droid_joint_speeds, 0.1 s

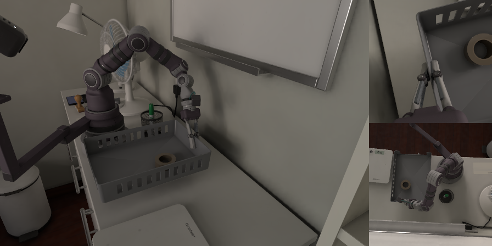R joints 2 44 27 97 50 19 34, 329 -28 91, 30 -41 -86, -71 -70 8, 3. Camera 465 -639 475, -24 86 -45, 96 28 2

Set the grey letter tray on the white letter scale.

[-0.02, 0.00, 0.00, 0.02, 0.02, -0.01, 0.02, 1.00]
